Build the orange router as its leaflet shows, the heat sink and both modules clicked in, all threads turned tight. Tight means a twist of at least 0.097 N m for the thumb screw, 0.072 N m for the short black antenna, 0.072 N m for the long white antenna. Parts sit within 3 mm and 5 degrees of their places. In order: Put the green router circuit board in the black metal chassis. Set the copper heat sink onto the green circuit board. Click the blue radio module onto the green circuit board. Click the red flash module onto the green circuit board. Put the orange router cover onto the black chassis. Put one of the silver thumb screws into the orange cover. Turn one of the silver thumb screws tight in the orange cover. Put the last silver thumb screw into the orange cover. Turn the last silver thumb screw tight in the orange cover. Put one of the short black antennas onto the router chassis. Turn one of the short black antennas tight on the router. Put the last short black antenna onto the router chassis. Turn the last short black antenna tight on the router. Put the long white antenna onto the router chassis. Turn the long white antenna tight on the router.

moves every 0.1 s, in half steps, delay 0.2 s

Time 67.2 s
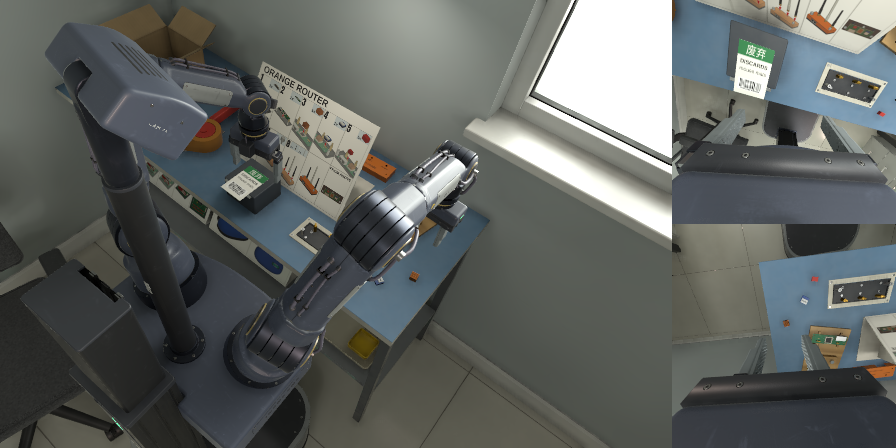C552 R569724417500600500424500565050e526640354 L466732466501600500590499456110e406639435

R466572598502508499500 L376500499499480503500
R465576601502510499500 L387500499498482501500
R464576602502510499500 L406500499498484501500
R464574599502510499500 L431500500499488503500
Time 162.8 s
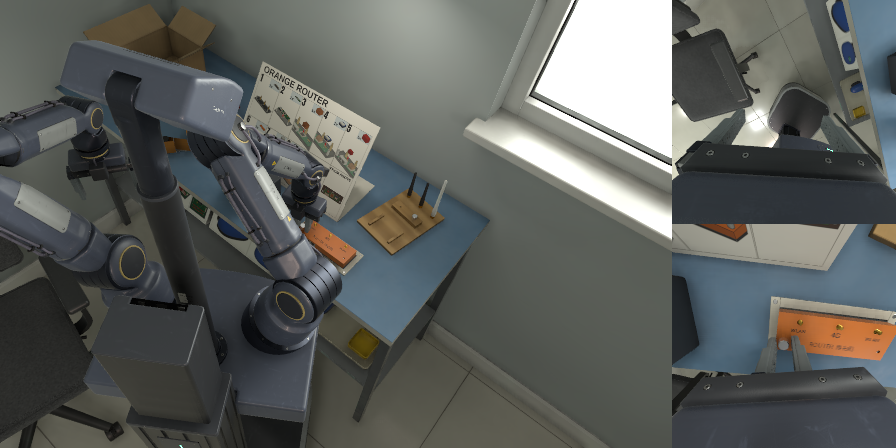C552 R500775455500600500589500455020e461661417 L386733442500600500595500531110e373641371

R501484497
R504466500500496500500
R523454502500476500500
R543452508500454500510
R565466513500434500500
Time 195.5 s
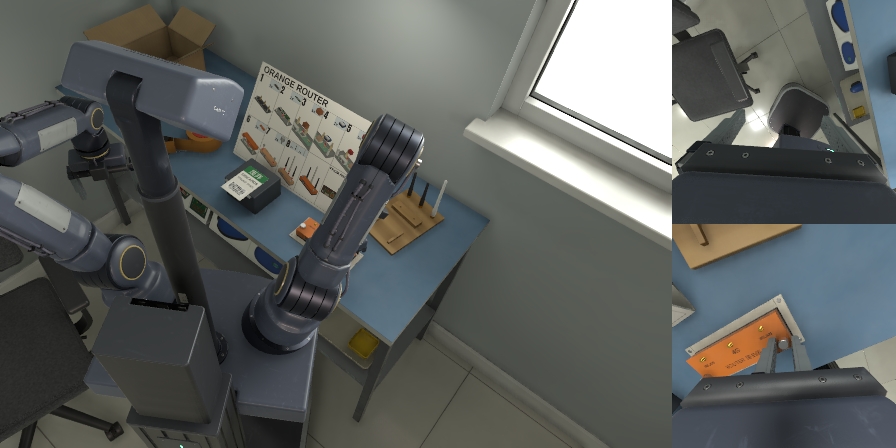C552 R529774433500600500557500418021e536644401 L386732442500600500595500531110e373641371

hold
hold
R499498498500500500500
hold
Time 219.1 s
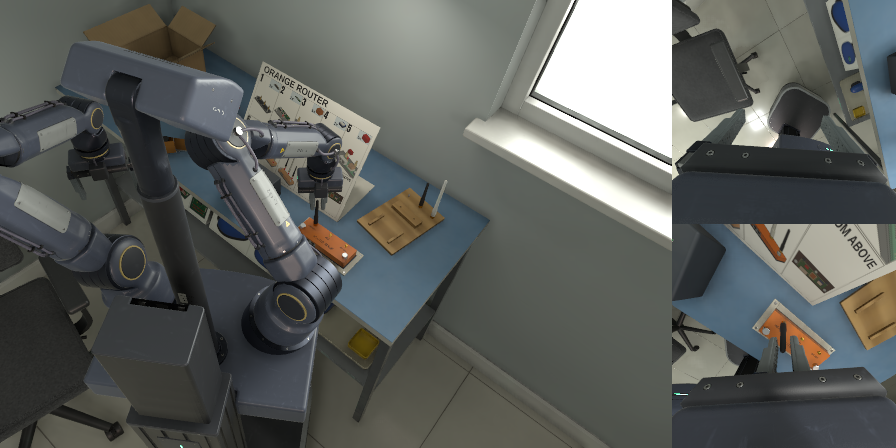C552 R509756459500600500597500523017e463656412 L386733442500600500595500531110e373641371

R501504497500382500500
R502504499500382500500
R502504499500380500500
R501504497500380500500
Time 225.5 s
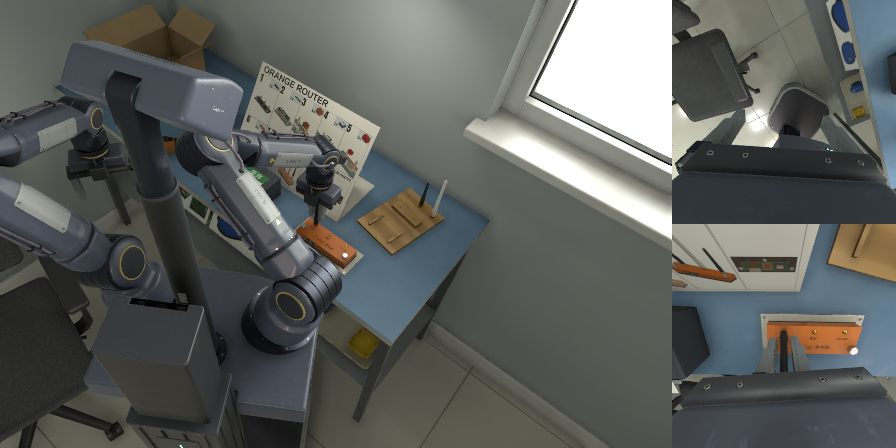C552 R509765459500600500584500446019e453669419 L386733442500600500595500531110e373641371

hold
hold
R501500497500452500500
R501500497500402500500
R501498497501380502500e542456492
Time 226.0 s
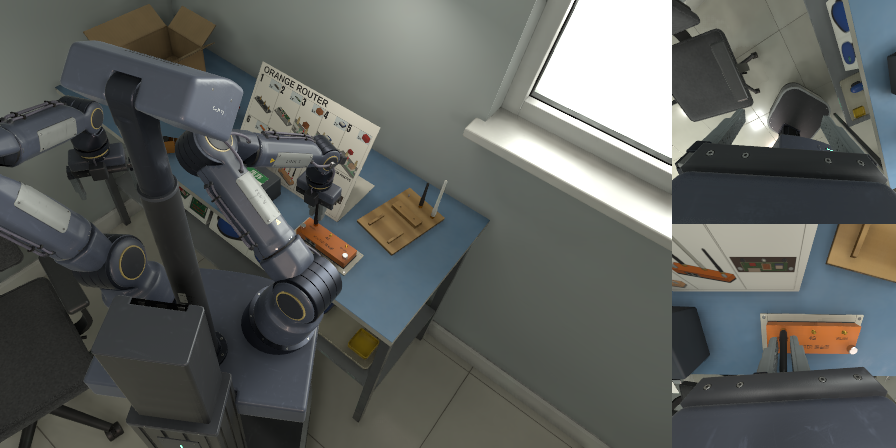C552 R509765459500600500584500446017e453669419 L386733442500600500595500531110e373641371

R502498499500382500500
R502498499500380500500
R502498499500382500500
R501498497500382500500
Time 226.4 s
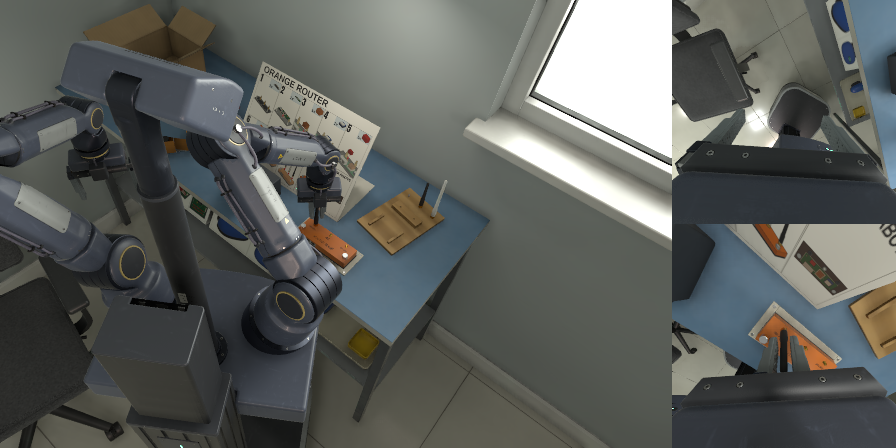C552 R509765459500600500597500523017e461660417 L386733442500600500595500531110e373641371

R501498497500382500500
R501498497500384500500
R503498498500382500500e556474495
R501498497500382500500
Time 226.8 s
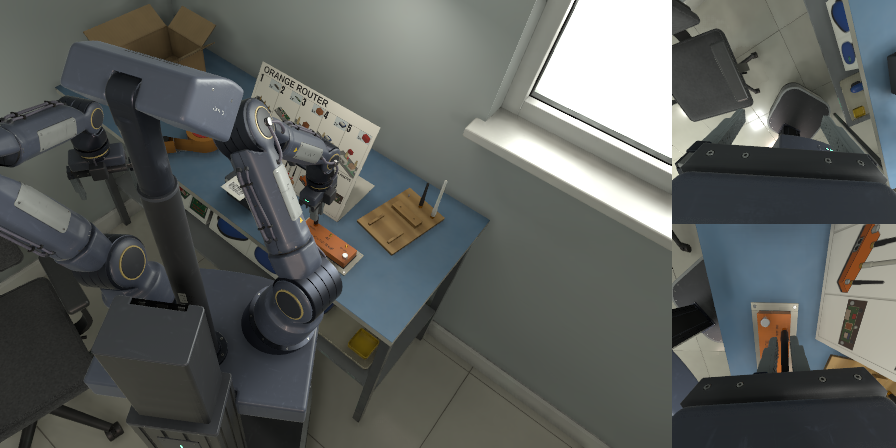C552 R509765459500600500543500590017e474651415 L386733442500600500595500531110e373641371

R501500497500382500500
R501500497500384500500
R502498499500382500500
R502498499500380500500
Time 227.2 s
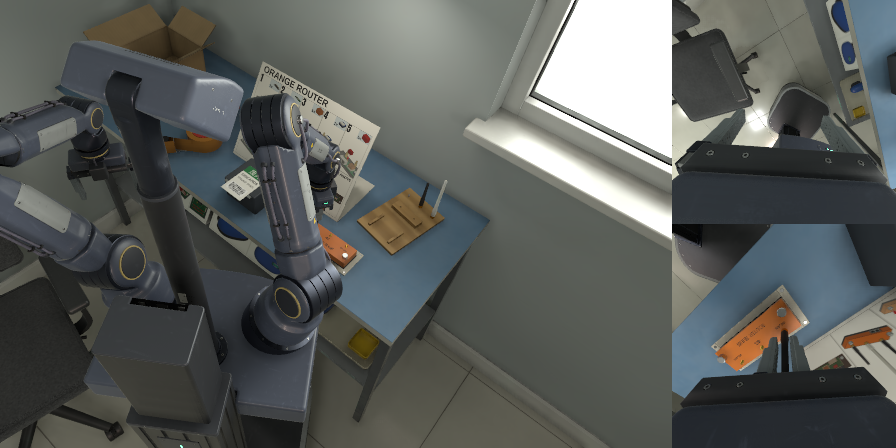C552 R509765459500600500458500591017e487646414 L386732442500600500595500531110e373641371

R501498497500380500500
R501498497500380500500e548494497
R501498497500382500500
R499498498500384500500
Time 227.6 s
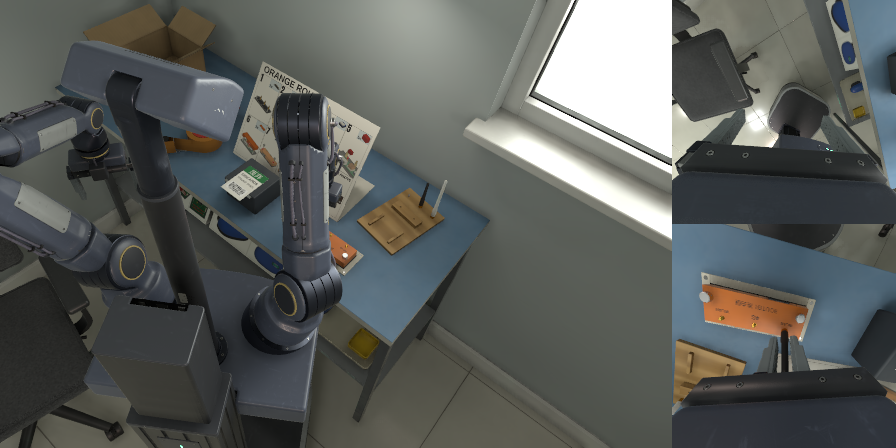C552 R509765459500600500403500524017e500643413 L386733442500600500595500531110e373641371

R501498497500382500500
R502498499500384500500
R502498499500382500500
R499498498500384500500e532504498
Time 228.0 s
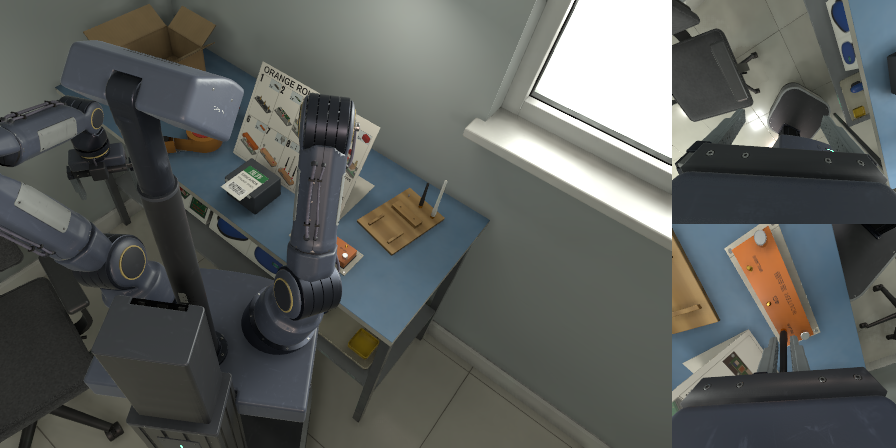C552 R509764459500600500420500440017e510643412 L386733442500600500595500531110e373641371

R499498498500382500500
R501500497500380500500
R501500497500382500500
R501498497500382500500
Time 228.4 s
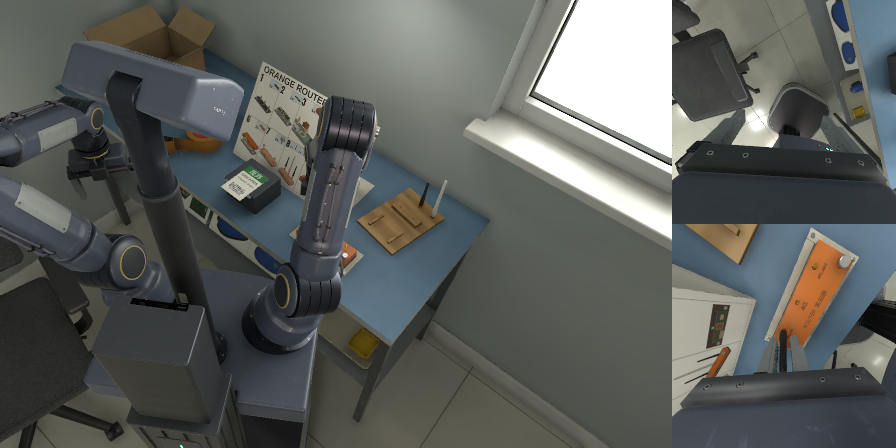C552 R509764459500600500495500400017e518644412 L386733442500600500595500531110e373641371

R502498499500382500500
R502498499501384502500
R499498498501392502490e523506499
R501498497500432500500
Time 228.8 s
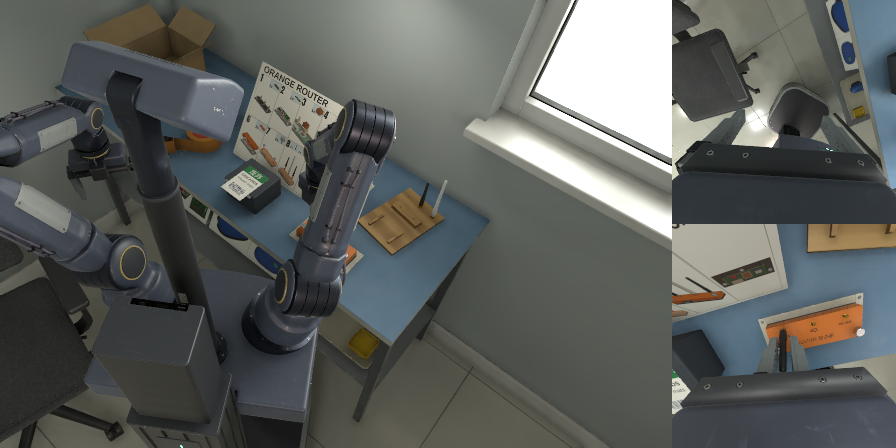C552 R509764459500600500575499434017e526646412 L386732442500600500595500531110e373641371

R499500498500474500500
hold
R501500497
hold
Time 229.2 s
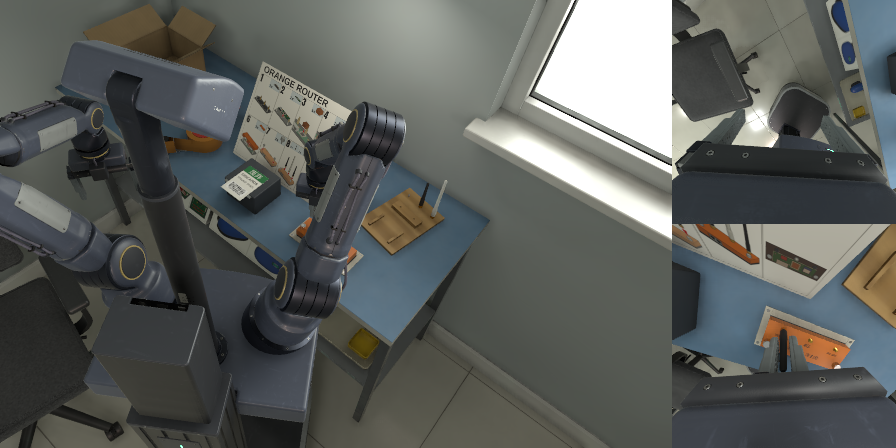C552 R509764459500600500598500480009e530647412 L386732442500600500595500531110e373641371

R501500497500508500497
R501500497500550500500
R501502497500594500500
R501502497500616500500
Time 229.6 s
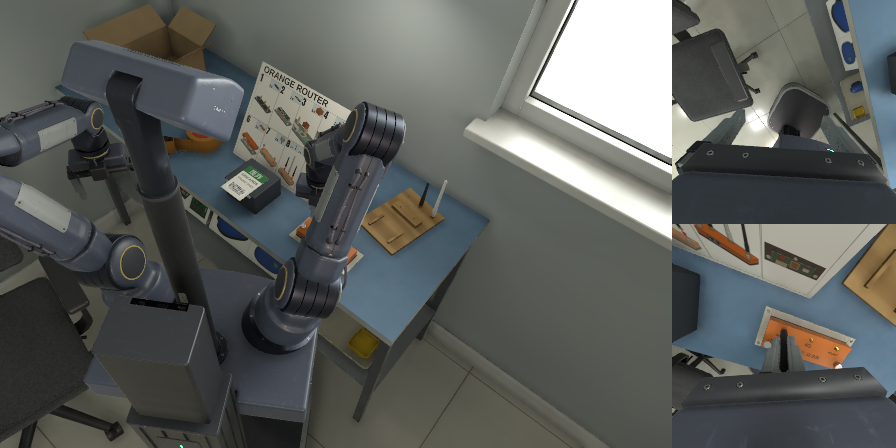C552 R509764459500600500596500474009e530646412 L386733442500600500595500531110e373641371

R501504497500618500500
R501504497500620500500
R501504497500620500500e457494504
R502504496500618500500
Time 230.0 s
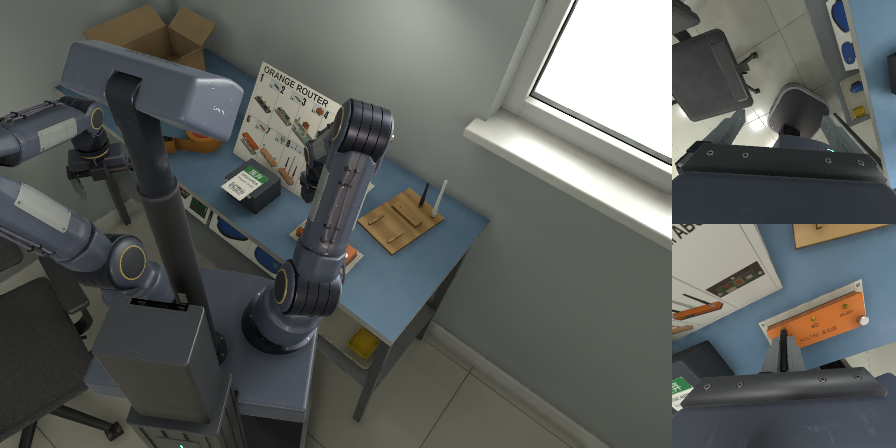C552 R509764459500600500544500410009e525645412 L386732442500600500595500531110e373641371

R502504496500620500500
R502504496500620500500
R502504496500620500500
R501504494500620500500
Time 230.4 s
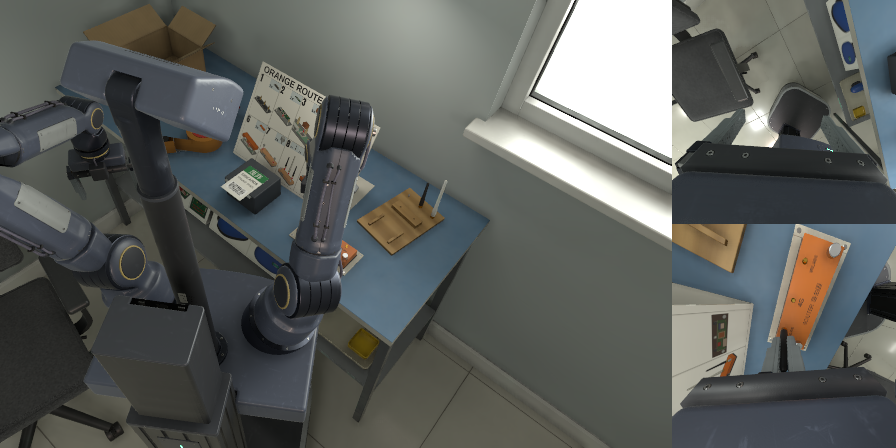C552 R509764459500600500459500409009e516643412 L386733442500600500595500531110e373641371

R501504494500620500500e446500504
R501504494498618501500
R501504494498618501500
R501504494499620498500
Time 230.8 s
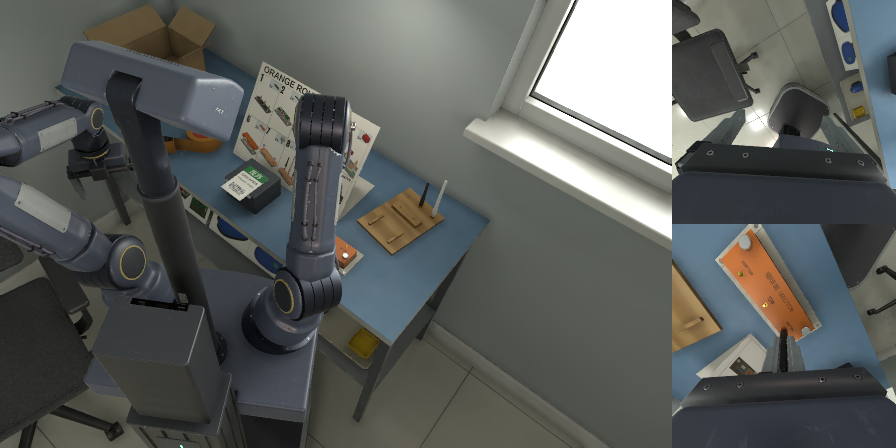C552 R509764459500600501403500474009e507643412 L386733442500600500595500531110e373641371

R500504496499620498500
R500504496498622501500e437514510
R500504496498618501500
R501504497500620500500
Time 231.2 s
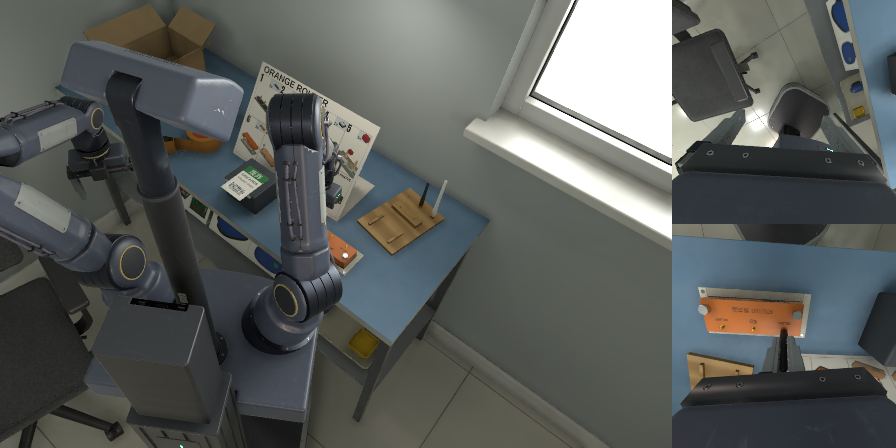C552 R509764459500600500419500558009e496644413 L386732442500600500595500531110e373641371

R501504497500618500500
R501504497500618500500
R501504497500620500500
R501504497500620500500e430536510
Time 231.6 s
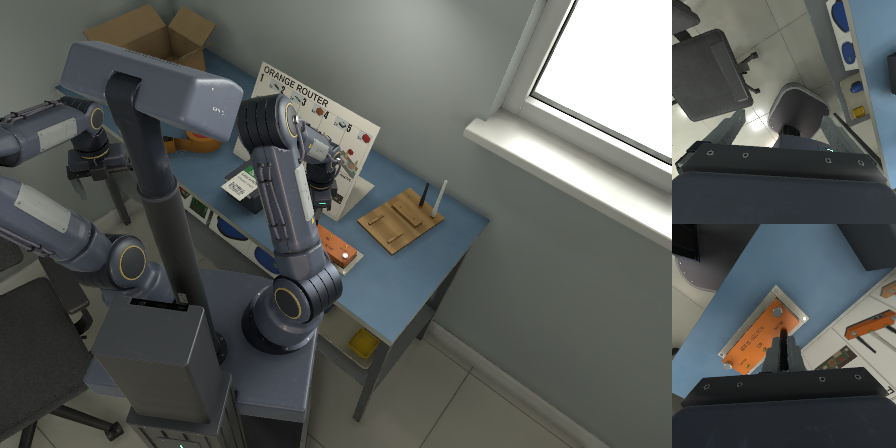C552 R509764459500600500494500600009e483647414 L386732441500600500595500531110e373641371

R501504497500620500500
R501504497500620500500
R502504499499618498500
R502504499499620498500
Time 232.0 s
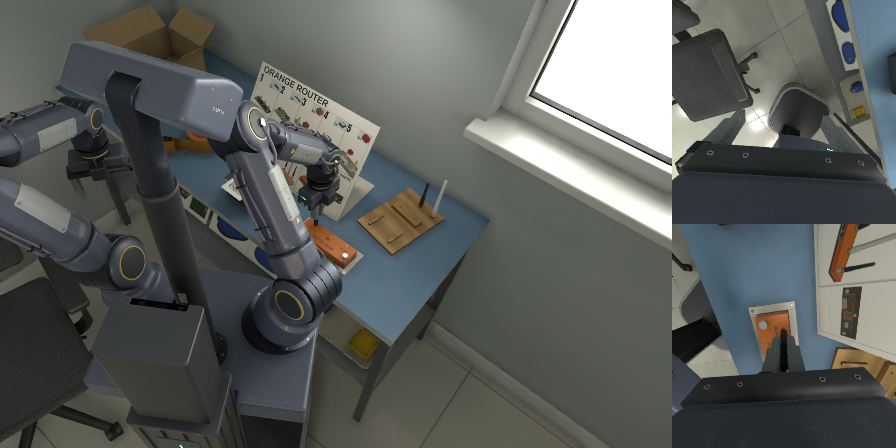C552 R509764459499600500574500568009e470654416 L386733441500600500595500531110e373641371

R502504499500620500500
R502504499500622500500e447552510
R502504499500610500508
R502502499499570498500
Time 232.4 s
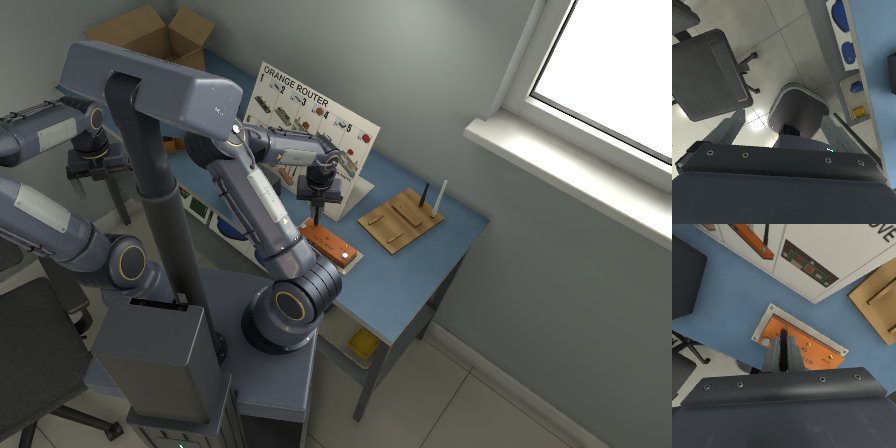C552 R509764459499600500599501486009e459662418 L386732442500600500595500531110e373641371

R501502497500526500500
hold
hold
hold
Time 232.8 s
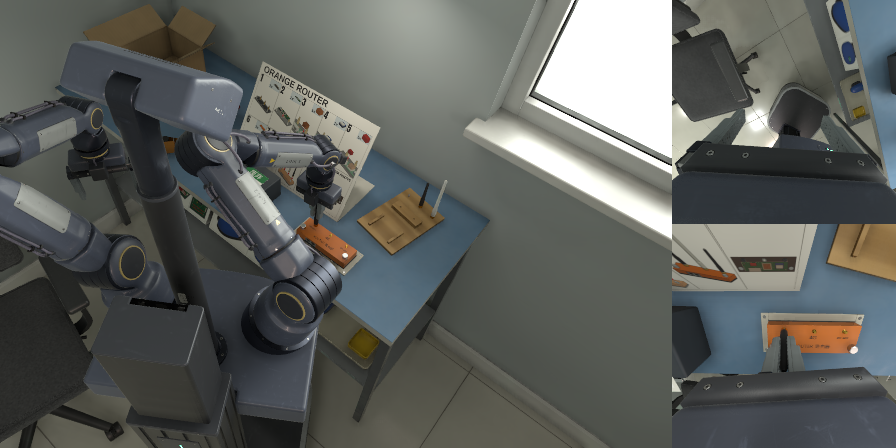C552 R509764459500600500584500446009e453669419 L386733442500600500595500531110e373641371

hold
hold
hold
hold
hold
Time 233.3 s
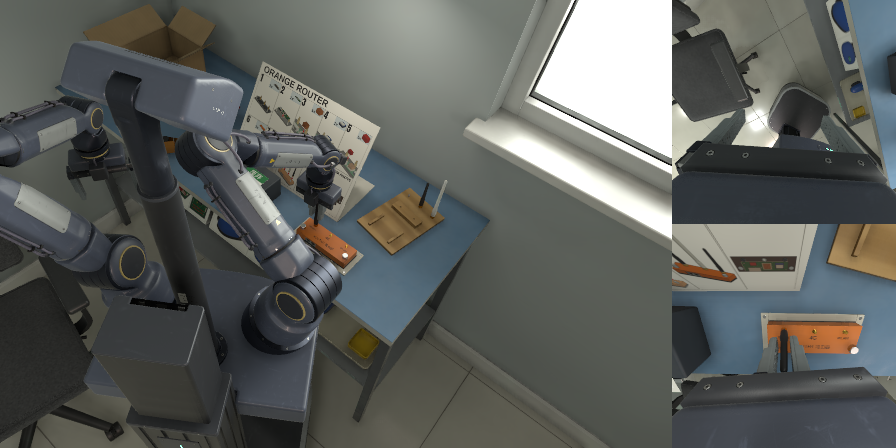C552 R509765459500600500584500446017e453669419 L386733442500600500595500531110e373641371

R502500499
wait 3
R502498496500452500500
R502498496500402500500
R501498497500382500500
R502500499500380500500e540460491
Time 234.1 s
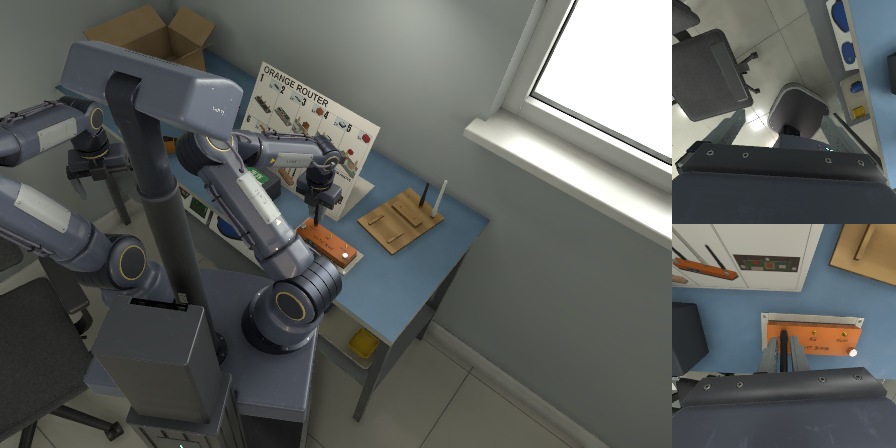C552 R509765459500600500591500458017e455667419 L386733442500600500595500531110e373641371

R502498499500380500500
R502498499500380500500
R502498499500382500500
R501498497500380500500
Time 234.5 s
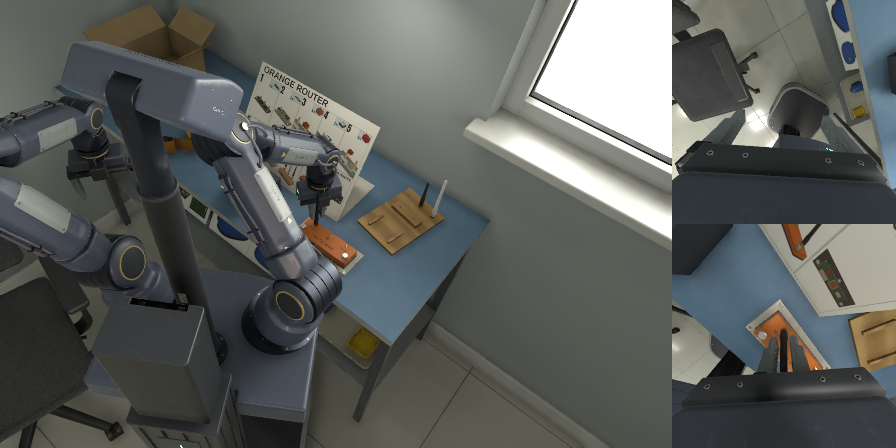C552 R509765459500600499590500544017e464658417 L386733442500600500595500531110e373642371

R501498497501384502500e555468493
R501498497501380502500
R501500497500382500500
R501500497500382500500
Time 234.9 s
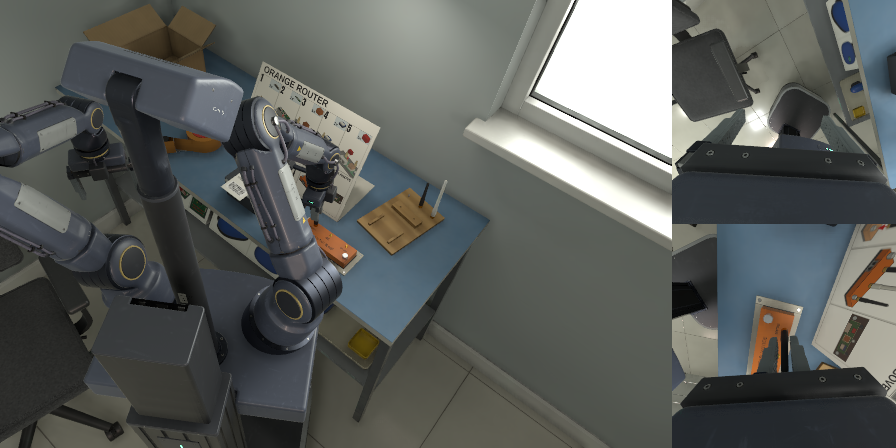C552 R509765459500600500523500597017e476650415 L386732442500600500595500531110e373641371

R502498499500382500500
R502498499500380500500
R501498497500382500500
R501498497500384500500
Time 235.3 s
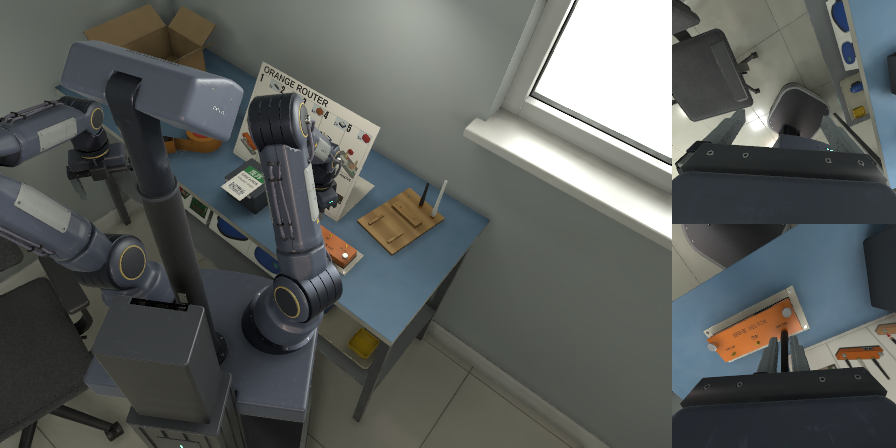C552 R509765459500600500439500579017e490645414 L386733442500600500595500531110e373641371

R501498497500384500500e546494497
R502498499500382500500
R502498499500382500500
R499498498500384500500
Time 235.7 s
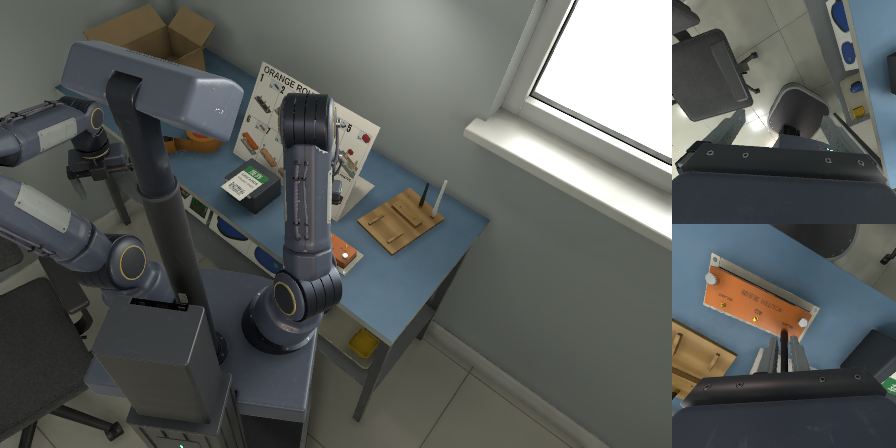C552 R509764459500600500400500503017e502643412 L386732442500600500595500531110e373641371

R499498498500380500500
R501498497500384500500
R502498499500382500500e537504498
R501500497500382500500
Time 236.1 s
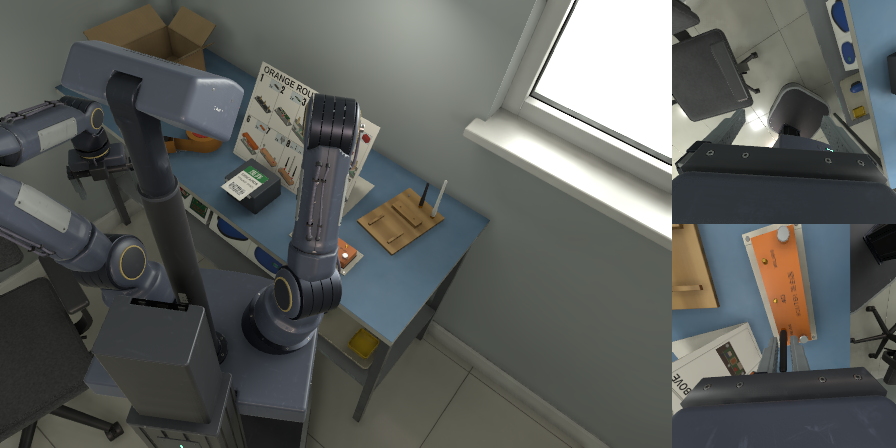C552 R509764459500600500434500425017e512643412 L386732442500600500595500531110e373641371

R501498497500382500500
R501498497500382500500
R501498497500380500500
R499498498500382500500
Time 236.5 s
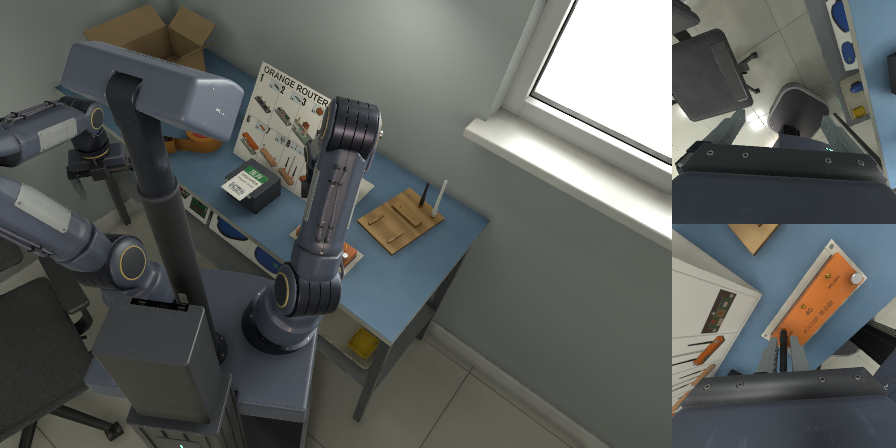C552 R509764459500600500517500401017e520644412 L386732442500600500595500531110e373641371

R501500497500382500500e526508500
R502500499501388502490
R499498498501428502500
R499498498500476500500
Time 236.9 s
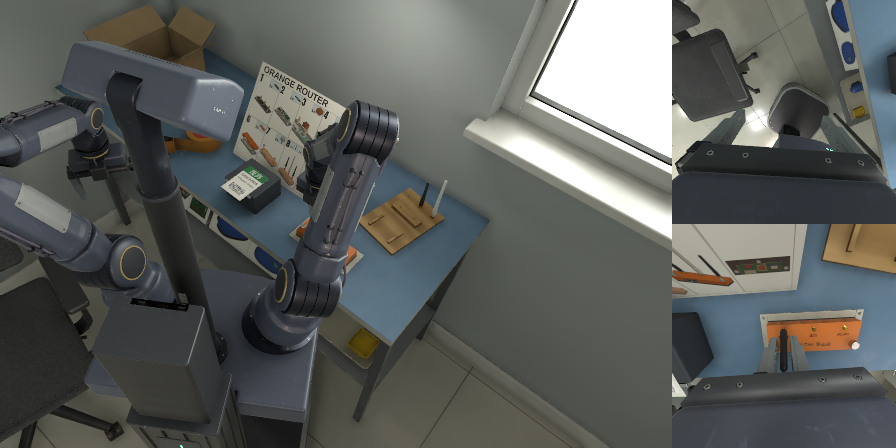C552 R509764459501600500587499450017e527646411 L386732442500600500595500531110e373642371

hold
hold
hold
R501500497500508500497
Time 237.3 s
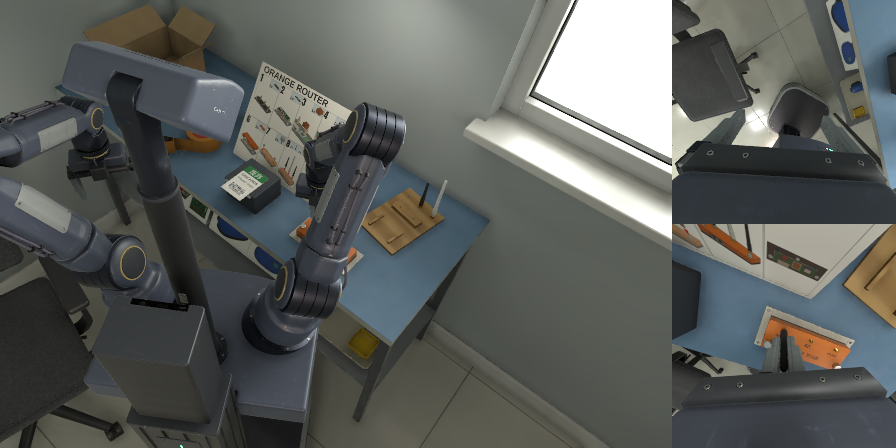C552 R509764459500600500598500480009e530647411 L386732442500600500595500531110e373642371

R501500497500548500500
R501502497500594500500
R501502497500614500500
R501504497500618500500e463492505
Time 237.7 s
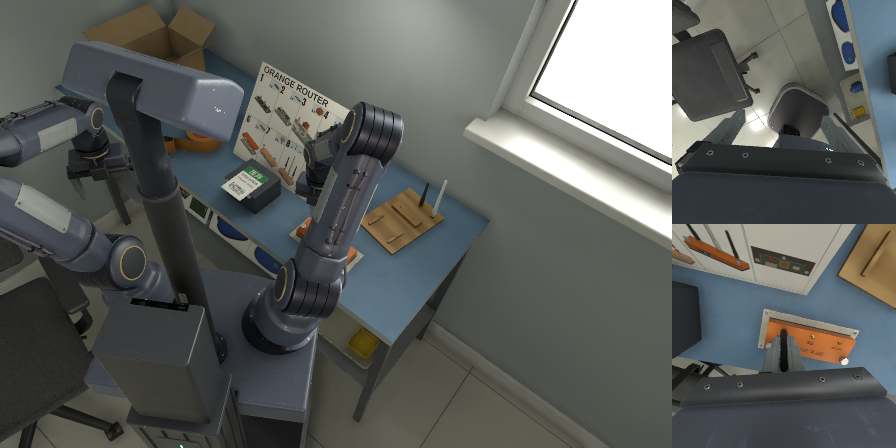C552 R509764459500600500590500456009e529646411 L386732442500600500595500531110e373642371

R501504497500622500500
R501504497500620500500
R501504497500618500500
R501504497500620500500
